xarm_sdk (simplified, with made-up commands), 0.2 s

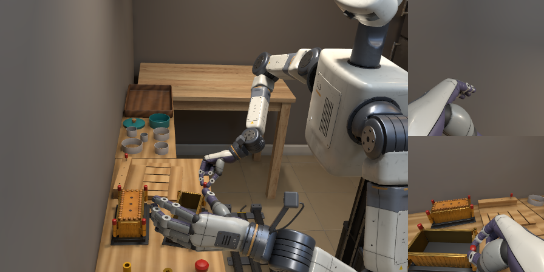R 392 -233 124, 35 52 -78, 86 -50 6, 0, tips 16 36 123, 16 58 125, 7 45 63, -10 43 56, -22 42 51. L 518 317 474, 52 -85 3, -84 -52 -19, 96, tips 15 12 123, 21 -106 124, 4 -106 125, -13 -107 122, -28 -104 102. Base. Camera 575 958 953, -12 -87 -47, -99 11 6
right.set_servo_cartesian([392.0, -233.0, 123.8, 175.6, -38.4, 62.7])
right.set_gripper_position(0)
right.move_thumb(16.3, 36.4, 123.4)
right.move_index(15.9, 57.7, 124.7)
right.move_middle(7.0, 45.1, 62.8)
right.move_ring(-10.2, 43.4, 55.7)
right.move_little(-22.0, 41.8, 51.1)
left.set_servo_cartesian([517.7, 317.0, 473.8, -80.1, -79.0, -158.4])
left.set_gripper_position(850)
left.move_thumb(15.0, 12.0, 123.1)
left.move_index(21.1, -105.6, 124.2)
left.move_middle(4.0, -106.2, 125.3)
left.move_ring(-12.6, -106.9, 121.5)
left.move_little(-28.1, -104.4, 102.2)
base.move(0.0, 0.0, 0.0)

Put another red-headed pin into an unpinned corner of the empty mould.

right.set_servo_cartesian([391.8, -232.8, 123.8, 175.6, -38.4, 62.7])
right.move_thumb(18.1, 61.3, 111.9)
right.move_index(21.0, 33.3, 113.0)
right.move_middle(6.9, 45.2, 62.9)
right.move_ring(-10.3, 43.6, 55.3)
right.move_little(-21.6, 41.9, 51.3)
left.set_servo_cartesian([517.6, 316.9, 473.8, -80.1, -79.0, -158.4])
base.move(0.0, -0.2, 0.0)
